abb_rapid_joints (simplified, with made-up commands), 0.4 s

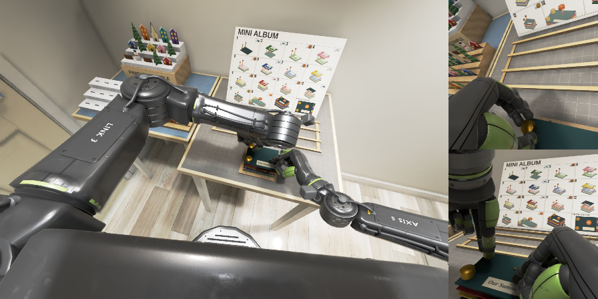R joints 29 70 -78 136 -39 -43 138, 378 -135 63, 38 65 -66, 92 -17 37, 0, tips 21 43 81, 18 42 122, 6 44 74, -10 40 66, -22 39 60. L joints 84 -2 -99 96 54 -105 126, 429 -65 75, 0 0 -100, -87 -50 0, 15, tips 16 -32 124, 23 -62 125, 6 -61 124, -10 -41 57, -22 -41 52. Torso joints 391. Base. Head 5 57. Camera 91 2 547, 55 5 -83, 9 -100 0
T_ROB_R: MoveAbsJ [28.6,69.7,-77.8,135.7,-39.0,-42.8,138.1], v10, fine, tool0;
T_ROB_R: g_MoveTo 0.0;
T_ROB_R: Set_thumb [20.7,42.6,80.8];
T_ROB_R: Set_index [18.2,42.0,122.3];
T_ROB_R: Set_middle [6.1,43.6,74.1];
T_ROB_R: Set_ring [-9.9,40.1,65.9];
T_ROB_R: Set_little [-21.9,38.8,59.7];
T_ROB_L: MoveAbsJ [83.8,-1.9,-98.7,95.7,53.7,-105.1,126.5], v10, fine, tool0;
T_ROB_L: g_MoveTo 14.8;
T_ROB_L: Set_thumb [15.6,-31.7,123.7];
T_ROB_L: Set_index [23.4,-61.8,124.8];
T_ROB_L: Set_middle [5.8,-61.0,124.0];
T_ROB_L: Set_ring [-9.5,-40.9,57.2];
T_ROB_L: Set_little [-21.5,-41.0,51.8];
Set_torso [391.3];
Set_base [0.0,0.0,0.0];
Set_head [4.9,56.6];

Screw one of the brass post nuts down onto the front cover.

T_ROB_R: MoveAbsJ [28.4,69.7,-77.9,135.3,-39.2,-42.6,138.3], v10, fine, tool0;
T_ROB_R: Set_thumb [20.8,44.3,80.3];
T_ROB_R: Set_index [16.2,41.9,121.5];
T_ROB_R: Set_middle [6.1,43.6,74.0];
T_ROB_R: Set_ring [-9.9,40.1,65.8];
T_ROB_R: Set_little [-22.1,38.7,60.0];
T_ROB_L: MoveAbsJ [89.1,13.7,-104.2,109.5,46.0,-70.6,86.5], v200, fine, tool0;
T_ROB_L: g_MoveTo 0.0;
T_ROB_L: Set_thumb [15.7,-41.9,121.4];
T_ROB_L: Set_index [23.2,-58.8,124.0];
T_ROB_L: Set_middle [5.8,-60.2,123.8];
T_ROB_L: Set_ring [-9.7,-43.1,55.7];
T_ROB_L: Set_little [-21.2,-41.0,51.7];
Set_base [0.1,0.0,0.0];
